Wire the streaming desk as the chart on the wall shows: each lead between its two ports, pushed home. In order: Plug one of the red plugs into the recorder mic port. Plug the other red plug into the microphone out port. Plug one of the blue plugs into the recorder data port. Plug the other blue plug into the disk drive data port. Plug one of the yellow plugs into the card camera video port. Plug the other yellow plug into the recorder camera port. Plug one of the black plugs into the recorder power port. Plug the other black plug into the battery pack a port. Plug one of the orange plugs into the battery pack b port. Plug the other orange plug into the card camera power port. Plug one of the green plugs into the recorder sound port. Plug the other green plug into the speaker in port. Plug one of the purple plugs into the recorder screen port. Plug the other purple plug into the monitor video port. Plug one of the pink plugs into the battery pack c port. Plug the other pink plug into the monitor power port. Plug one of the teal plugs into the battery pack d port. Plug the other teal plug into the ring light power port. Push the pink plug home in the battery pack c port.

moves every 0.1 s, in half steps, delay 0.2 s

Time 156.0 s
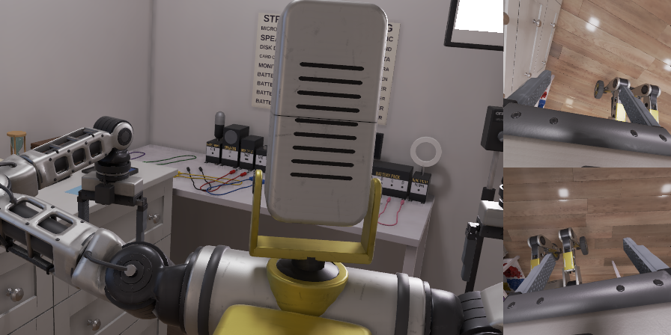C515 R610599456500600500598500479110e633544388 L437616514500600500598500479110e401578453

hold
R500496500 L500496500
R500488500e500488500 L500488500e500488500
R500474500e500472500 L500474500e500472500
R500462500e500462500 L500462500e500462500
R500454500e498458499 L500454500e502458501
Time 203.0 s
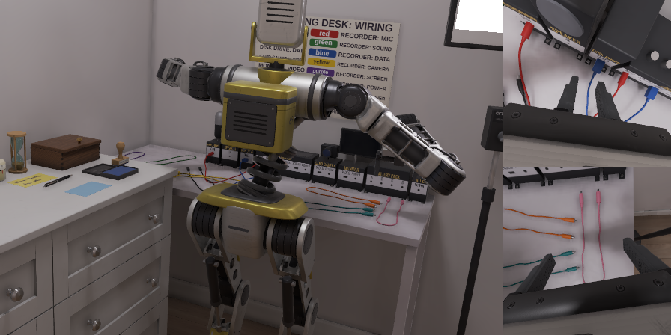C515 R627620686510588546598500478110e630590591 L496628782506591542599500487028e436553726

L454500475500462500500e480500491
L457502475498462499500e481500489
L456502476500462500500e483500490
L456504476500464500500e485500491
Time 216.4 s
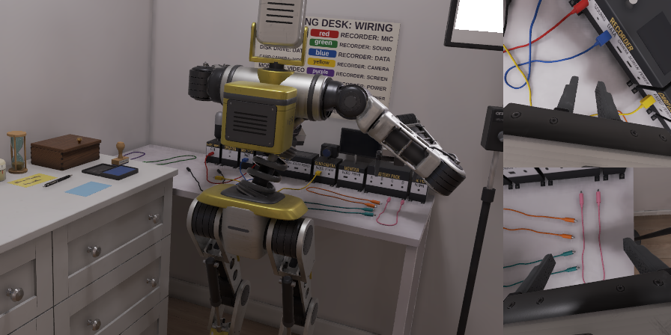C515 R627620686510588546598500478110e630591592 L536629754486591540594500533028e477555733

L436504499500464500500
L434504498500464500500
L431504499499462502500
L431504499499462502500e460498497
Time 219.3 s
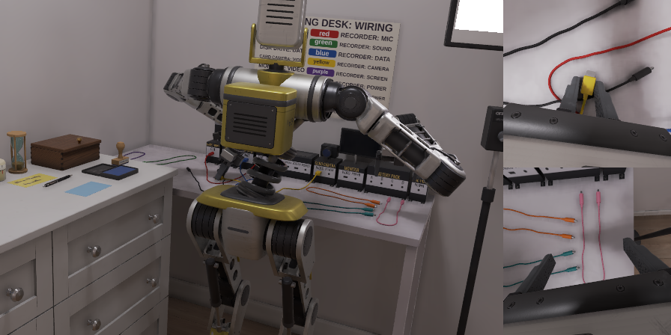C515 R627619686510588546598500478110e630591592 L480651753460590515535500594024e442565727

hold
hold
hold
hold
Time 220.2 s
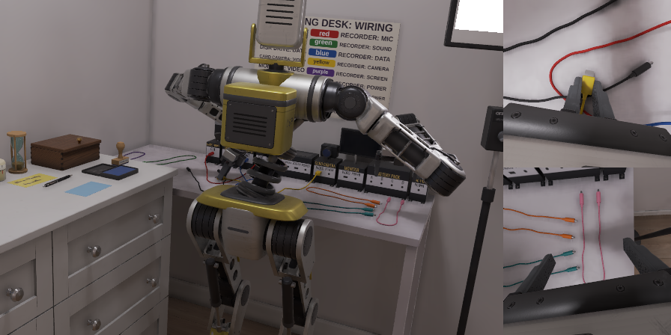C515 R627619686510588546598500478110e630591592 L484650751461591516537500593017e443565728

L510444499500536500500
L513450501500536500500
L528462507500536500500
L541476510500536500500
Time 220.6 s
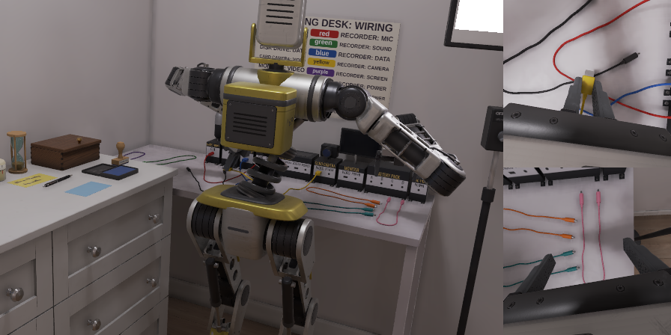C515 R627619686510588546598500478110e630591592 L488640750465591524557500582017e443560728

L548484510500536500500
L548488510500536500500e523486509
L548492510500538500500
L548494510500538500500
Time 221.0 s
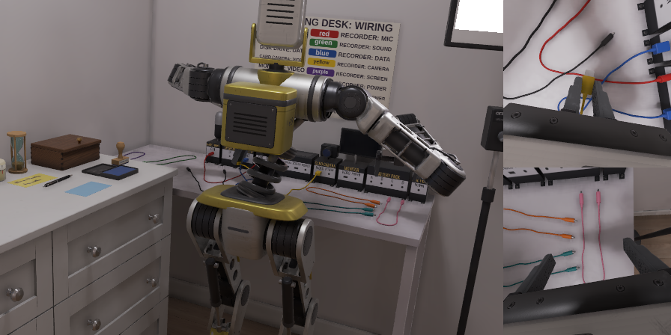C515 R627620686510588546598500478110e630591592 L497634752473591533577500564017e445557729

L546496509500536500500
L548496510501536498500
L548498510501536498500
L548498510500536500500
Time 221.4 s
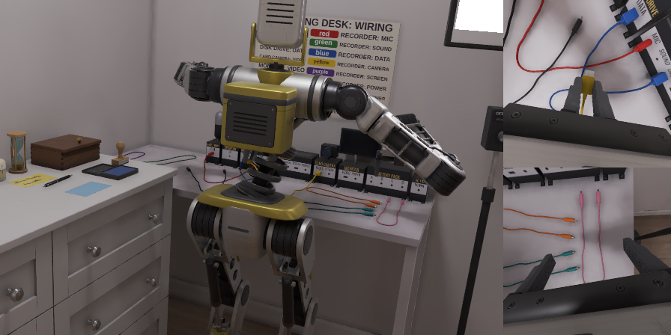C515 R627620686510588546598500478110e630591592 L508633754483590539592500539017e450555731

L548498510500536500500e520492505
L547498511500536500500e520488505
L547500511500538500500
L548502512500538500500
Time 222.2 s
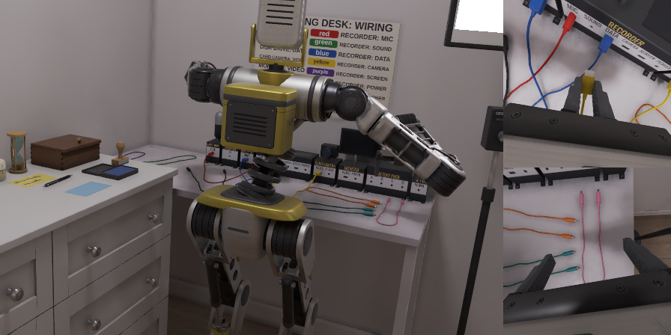C515 R627619686510588546598500478110e630591592 L529633759507590542599500484017e459554733

L548524529500526500500
L543530530500518500500e539514500
L529528526
L515520518501502498500
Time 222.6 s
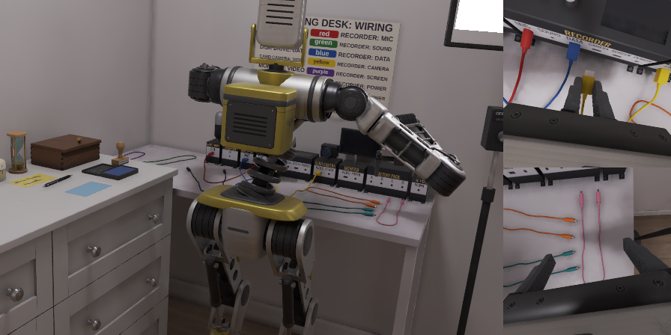C515 R627619686510588546598500478110e630591592 L540638765516591539593500462017e466557733

L507512509
hold
hold
hold
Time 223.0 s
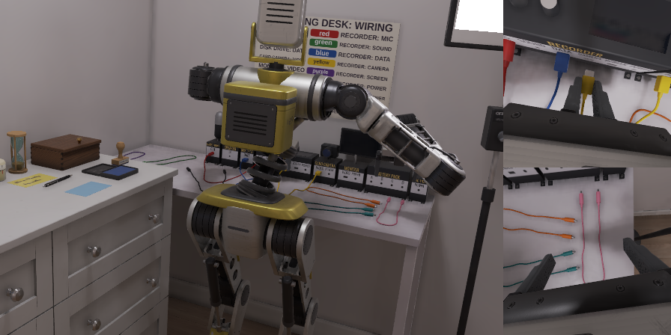C515 R627620686510588546598500478110e630591592 L543642768517590539592500460017e471559733

L496500507
L495500513499500502500
L496500514
L500500512
L503500511
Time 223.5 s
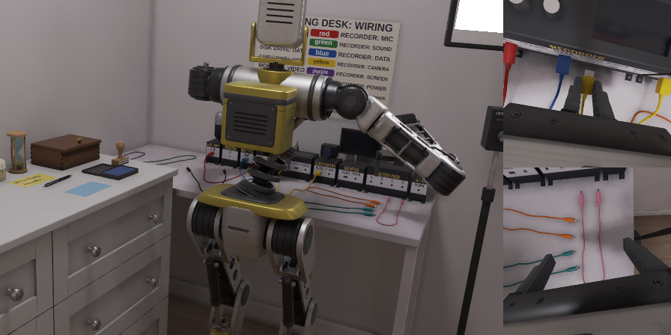C515 R627620686510588546598500478110e630591592 L543642769517590539592500460017e471559733

L504500509
L503500506
L503500506
L504500509
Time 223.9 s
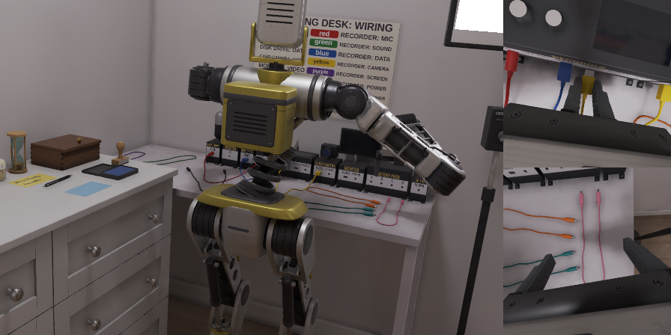C515 R627620686510588546598500478110e630591592 L543642772517591539592500460017e472560733

L506500510
L505498512
L504498514
L504498516
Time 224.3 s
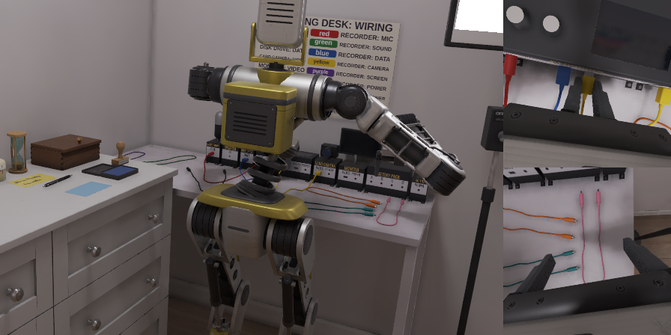C515 R627619686510588546598500478110e630591592 L544642773517591538592500460017e473560733

L506498517
L507498520
L507498520
L505498515
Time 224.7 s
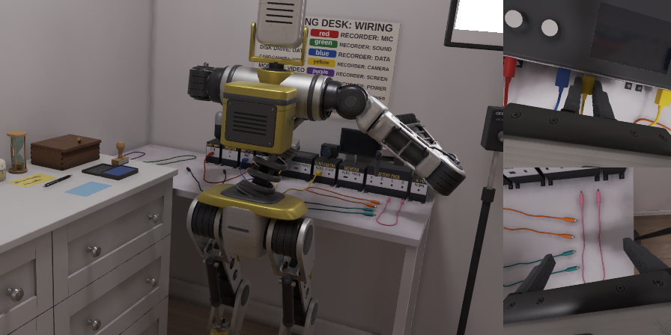C515 R627619686510588546598500478110e630591592 L544642774516591538592500460017e474561733

L504498514
L502498508
L499500502
L498500499503500499500
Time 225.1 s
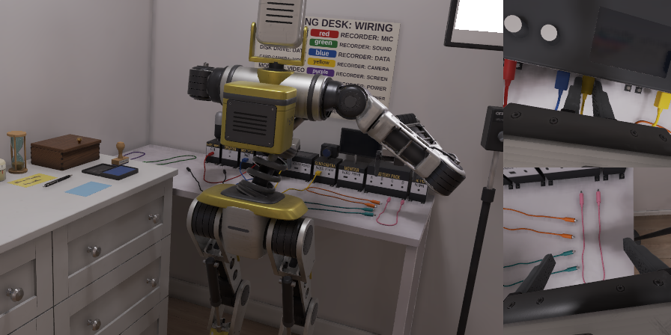C515 R627619686510588546598500478110e630591592 L545642775516591538592500460017e474561733

L496500495
hold
hold
L497500494499500502510
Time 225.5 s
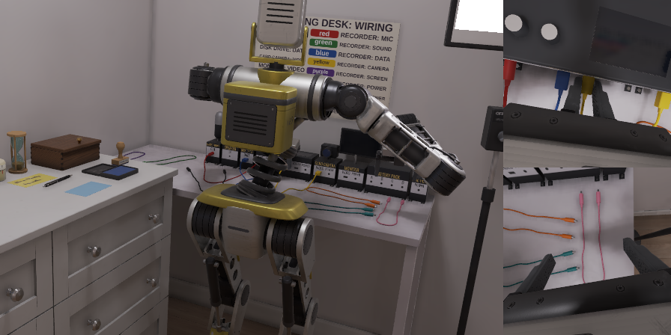C515 R627620686510588546598500478110e630591592 L545642775517590539592500460017e473561733

L497500494499500502508
hold
hold
L498496499
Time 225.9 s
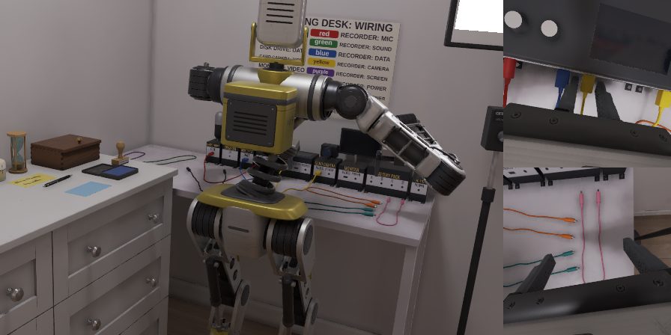C515 R627619686510588546598500478110e630591592 L544642774516591539592501460025e473561733

L494474490
L487450478500496500495e475460504
L470442468500488500500
L447450464500482500500
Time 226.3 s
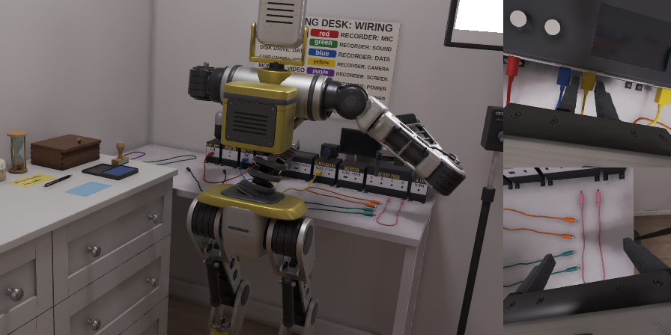C515 R627620686510588546598500478110e630591592 L543640773516591539592501460025e472559733

L422472468500478500500
L405492472499474502500
Re502500501 L398502472497472501500e423490485
L397506474500472500500e425490481
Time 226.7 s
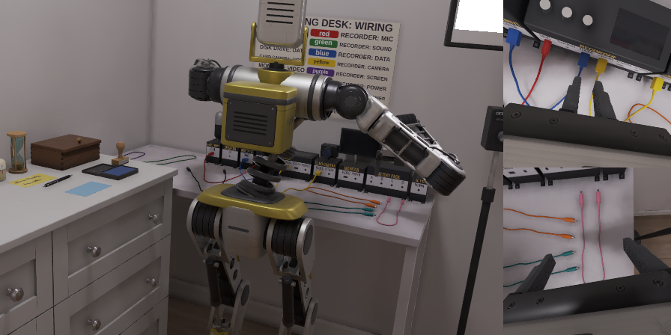C515 R627620686510588546598500478110e630590592 L532629766512590541596500471020e460552733

L397508474500472500500
L397508474499472502500
L397508474499474502500
L398508477500476500500
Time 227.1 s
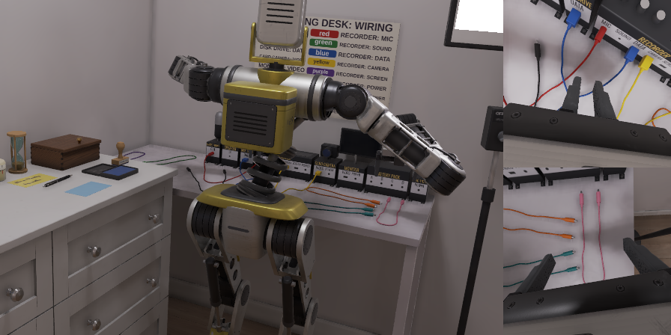C515 R627619686510588546598500479110e630590592 L510630760503590543600500492020e443550729

L398510477500478500500
L402510477499480502500
L419508480499488502500
L439506485
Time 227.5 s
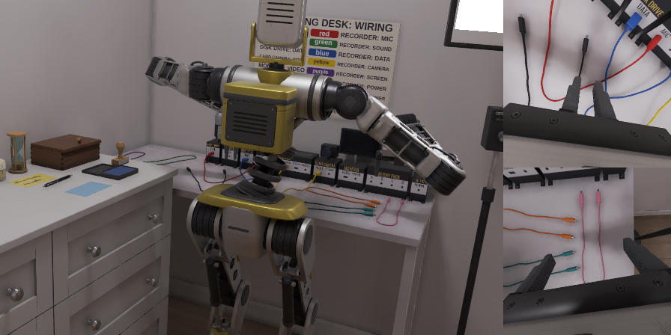C515 R627620686510588546598500479110e630590591 L487632755495591542599500511020e425552719

L466504491
hold
hold
hold
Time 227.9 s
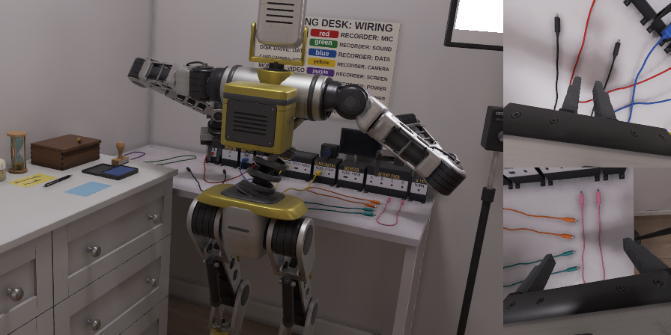C515 R627619686510588546598500478110e630590591 L474633751493591542599501516020e415553710

hold
B500500493
B500500481
B500500468
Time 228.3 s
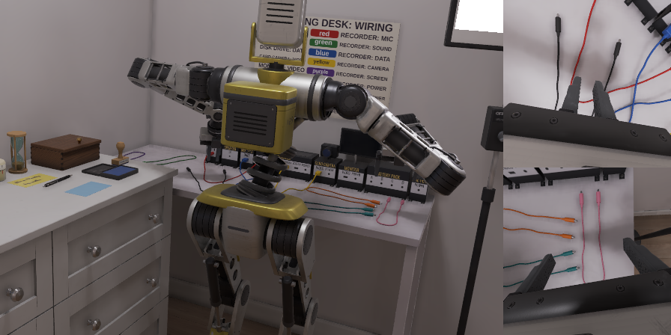C515 R627620686510588546598500478110e630590592 L474633751493591542599501516020e415553710

R501500498 L502500501 B500500457
B500500446
R501500498 B500500437
L503498499 B500500431
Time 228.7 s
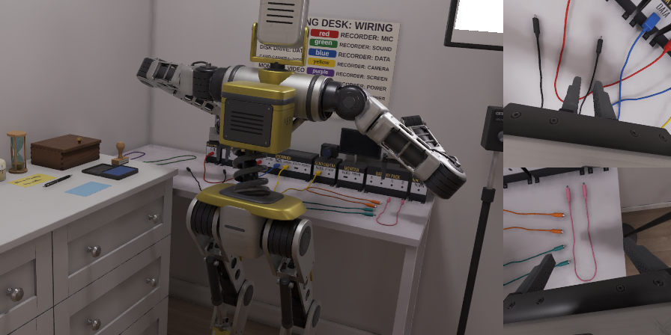C515 R632619676514588545595500470110e627590581 L485633755496591542600501507020e423553719

B500500427
B500500426
L500500500 B500500427
B500500430
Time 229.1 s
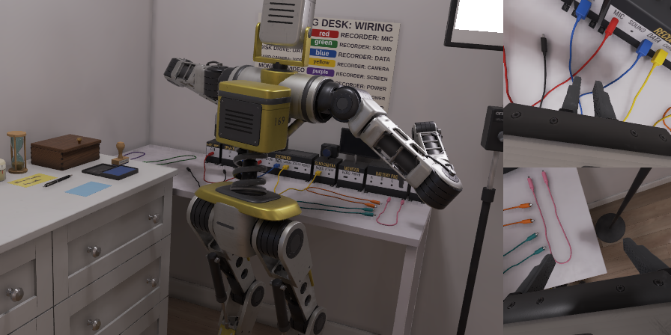C515 R639619650523588541587500451110e615590559 L512633758505591542599501486020e444553736

B500500435
B500500443
B500500453
L497500501 B500500465
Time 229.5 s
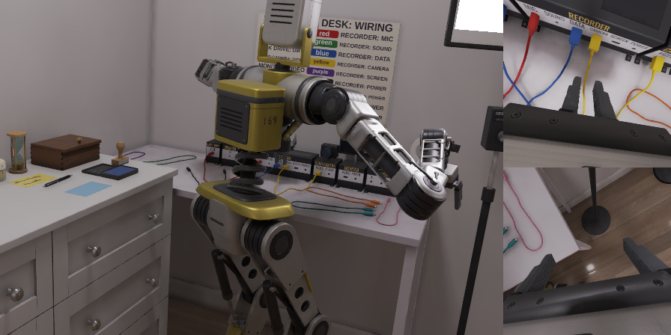C515 R642619623531588535575500433110e598590540 L541633756514591540594501466020e469553749

B500500478
R499500502 B500500491
L497500501
R501500503
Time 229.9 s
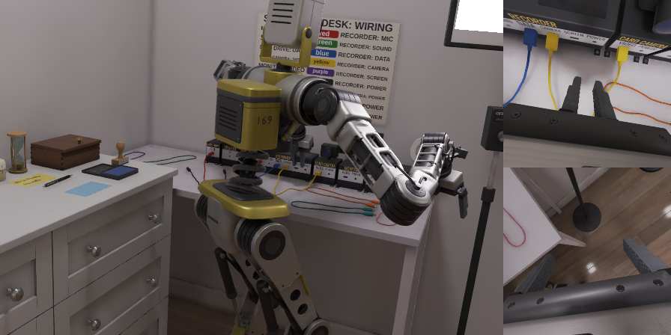C515 R641619609535588532567500425110e588590531 L555633752518591538589501455020e483553753

L500500500
hold
hold
hold
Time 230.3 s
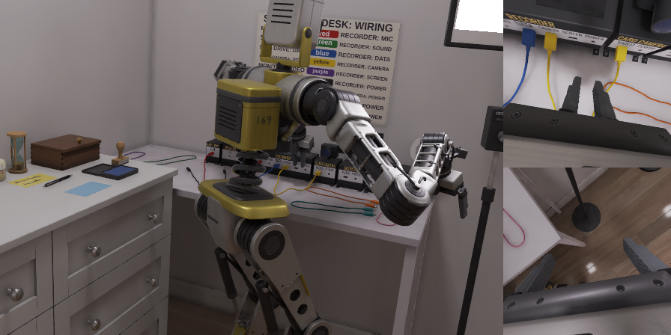C515 R641620609535588531566500425110e588590531 L555633752518591538589501455020e483553753

L474500508
L445500519500496500500
L419500527500488500500
L407500531500480500500
L402500533500474500500
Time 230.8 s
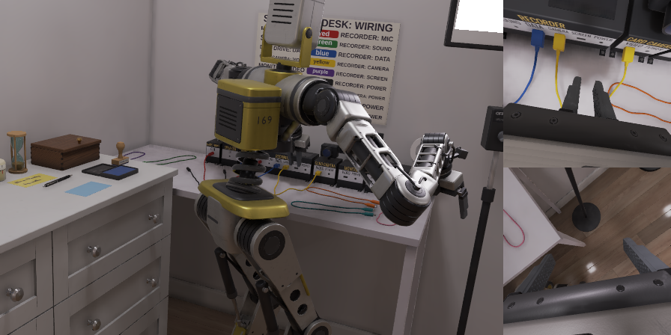C515 R641620609535588531566500425110e588590531 L549633754518591538590501456020e476553752

L402500533500470500500
L401502534500468500500
L401504534500468500500e429504444
L399504533500470500500e433506440
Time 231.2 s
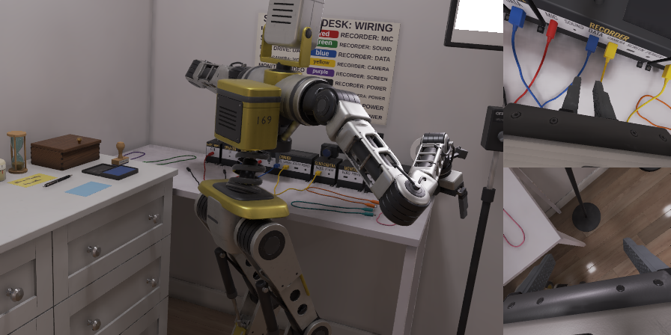C515 R641619609535588531566500425110e588590531 L528633761511591541596501473020e456554742

L400504532500470500500e439506438
L402506533500470500500e451498445
L406508533500474500500e461494452
L418508528502484501500e468498456
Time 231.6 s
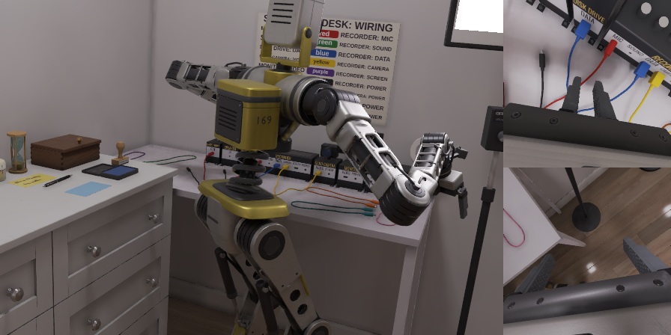C515 R640620609535588531566500425110e588590531 L506634768501591542600500496020e441555729

L436510522502492501500
L457512514500496500500
L474512508
L486508504
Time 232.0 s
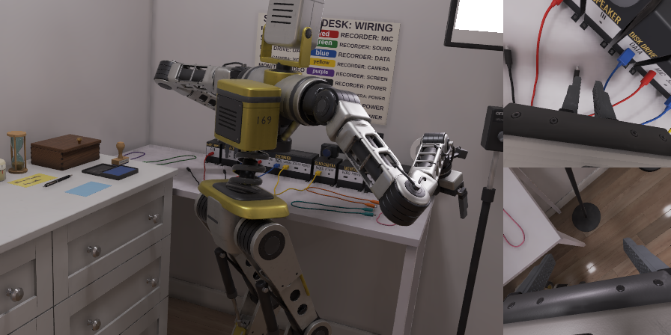C515 R640620609535588531566500425110e588590531 L488636775496591542600500510020e434554720

hold
hold
hold
L502524501500498500500
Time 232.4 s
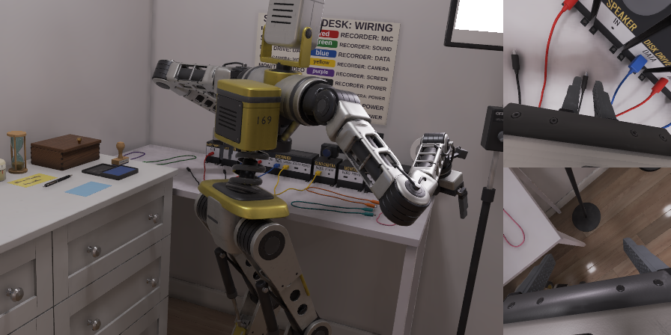C515 R641620609535588531566500425110e588590531 L485637776496591542599500510020e433554719

L501548503500496500500
L501550503500496500500
L500542500
L500530500e520496526
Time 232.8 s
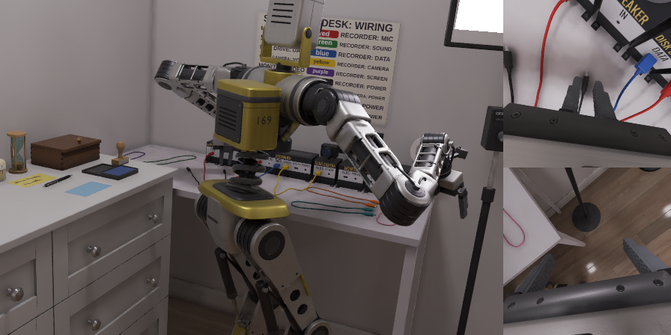C515 R641620609535588531566500425110e588590531 L485644776495591542599500512020e435555722

L500522500e516492521
L500516500e513492517
L501510498e511494513
L501504498
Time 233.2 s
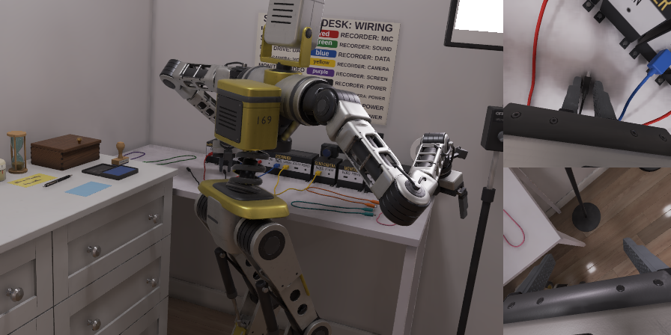C515 R641620609535588531566500425110e588590531 L485650776494591542599500513020e439554727

hold
hold
L500500500500500500479
hold
hold
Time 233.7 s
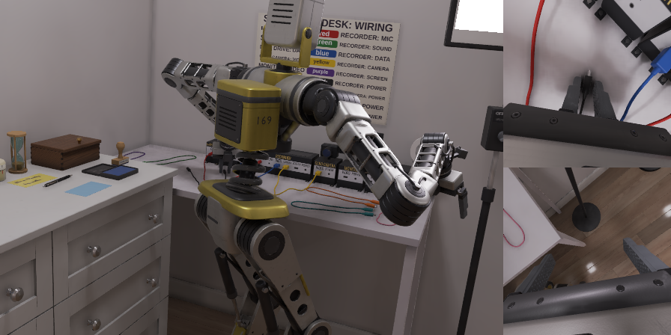C515 R641619609535588531566500425110e588590531 L485651776495591542599500513020e440553728

hold
hold
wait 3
L500474500
L504446500
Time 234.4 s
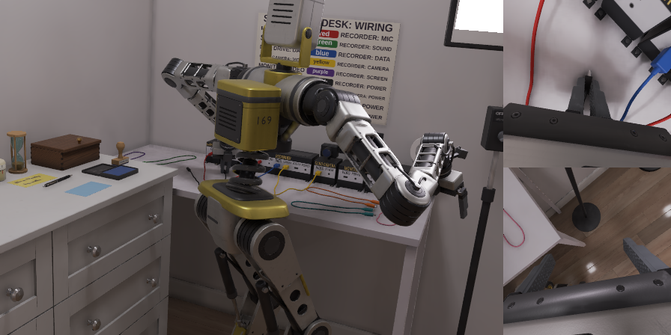C515 R641620609535588531566500425110e588590531 L485651776495591542599500513010e440553728

L520432493500508500500
L539432488502514501500
L565450480502516501500e505502508
L585474474499518502500e523510532
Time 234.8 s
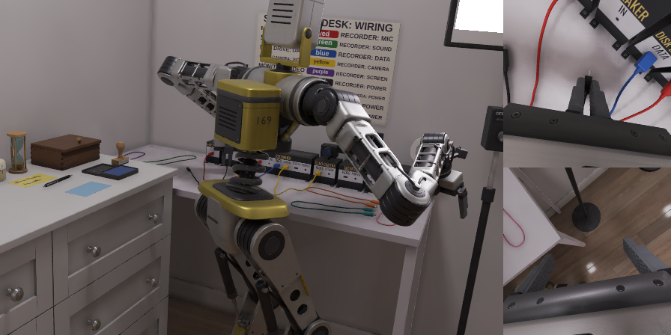C515 R640619609535588531566500425110e588590531 L487642775496591542599500511010e437551724

L596486471500520500500
L599492470500522500500
L599494470500522500500
L599496470498522499500
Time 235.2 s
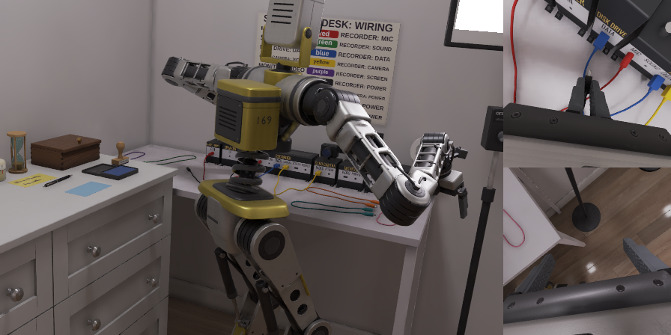C515 R641619609535588531566500425110e588590531 L504634770501590543600501497010e441552729

L599498470498522499500
L598502472500520500500
L599504475500520500500
L598508476500520500500
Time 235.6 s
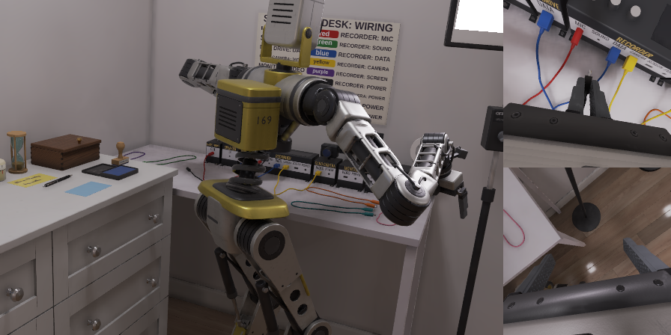C515 R640620609535588531566500425110e588590531 L525633764508591542598501480010e455553742

L598514484501518498500e594502537
L593520492501516498500
L577526504500512500500
L555530509498506499500
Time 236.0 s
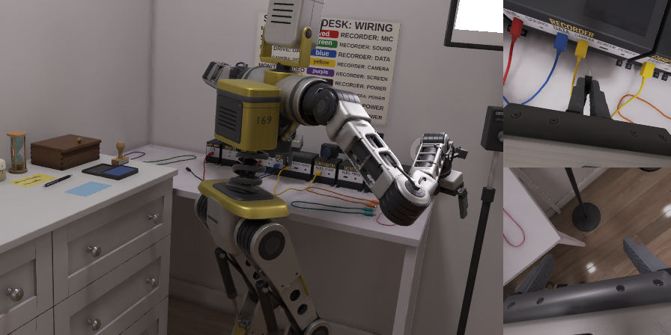C515 R641619609535588531566500425110e588590531 L547635758514590540594501466010e476555751

L533526515
L517520515
L507510509
hold
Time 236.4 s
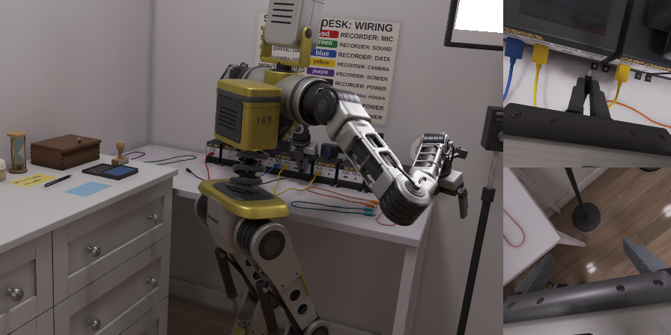C515 R641620609535588531566500425110e588590531 L560641760516591539592500461010e489557754

hold
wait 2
L497500505
L497498510
L498498511
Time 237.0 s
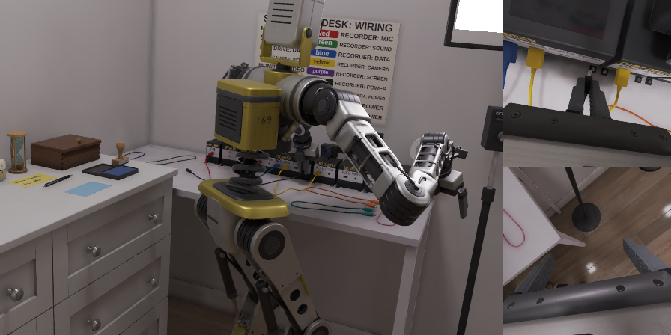C515 R641620609535588531566500425110e588590531 L561642761517590539592500461010e490557754

L500498512502502501500
L501498510
L502500508500500500500
L505500508
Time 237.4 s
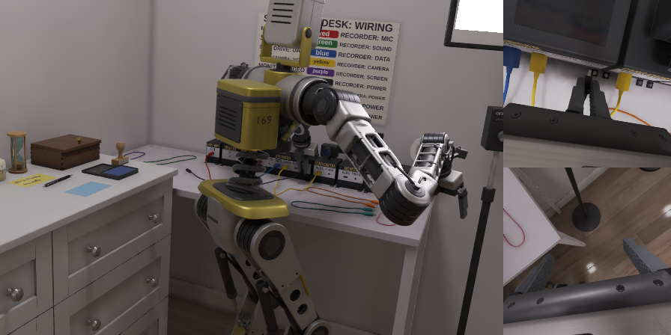C515 R641620609535588531566500425110e588590531 L560642764516590540592500461010e489557754

L505500508
L504500509
L505500512
L505500512
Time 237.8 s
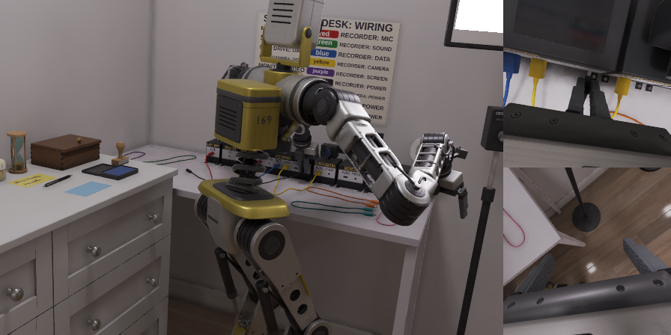C515 R641620609535588531566500425110e588590531 L561642765516590539592501461010e490557754

L505500515
L507500516
L508500518
L508500521
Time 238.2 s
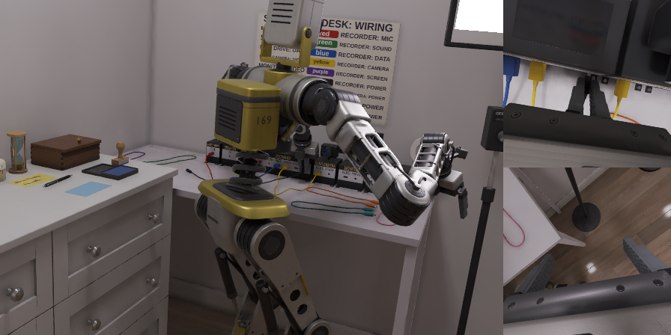C515 R640619609535588531566500425110e588590531 L561642766516591538592500460010e490557754

L507500523
hold
L505500515
L504500509
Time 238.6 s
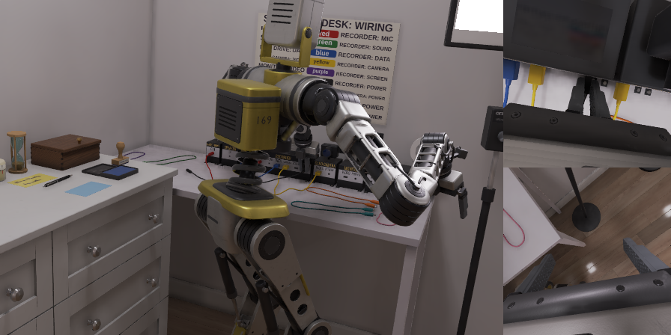C515 R640619609535588531566500425110e588590531 L562642767516591538592501460010e491557754

L501500503
L498500499
L498500496
hold
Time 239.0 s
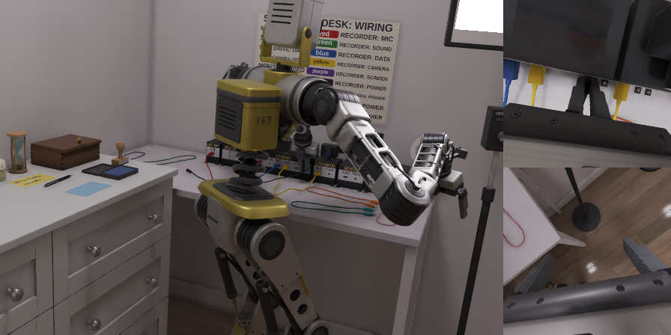C515 R641620609535588531566500425110e588590531 L562642767516591539592500461010e490557754

hold
L498500496499500502510
L498500496499500502509
hold
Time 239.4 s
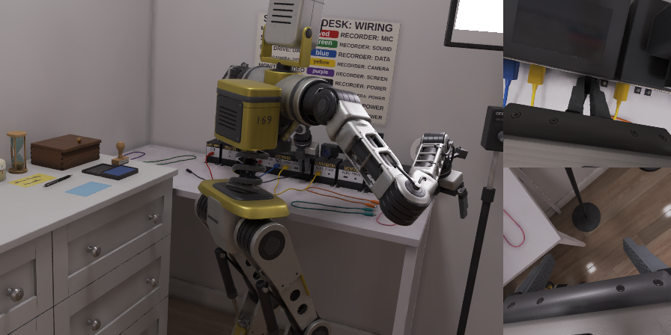C515 R641620609535588531566500425110e588590531 L562642767517590540592500461010e490557754

hold
L497486494
L492462482500498500500
L478444475500492500500
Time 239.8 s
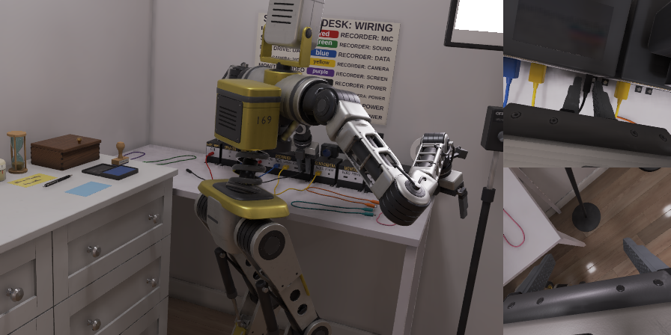C515 R641619609535588531566500425110e588590531 L562642767516591539592501460019e490557754

L454442475500484500500
L430456484500478500500
L408478494500476500500
L396494503500472500500
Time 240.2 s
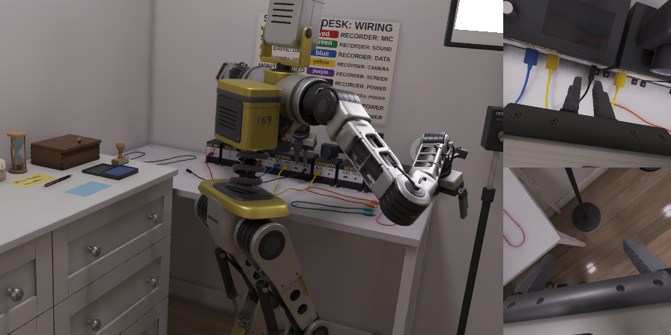C515 R641620609535588531566500425110e588590531 L556631762514590540594501466019e483555753

L392500506500470500500
L394502507499470502500
L394502507499470502500e418498449
L393504509500470500500e419500440
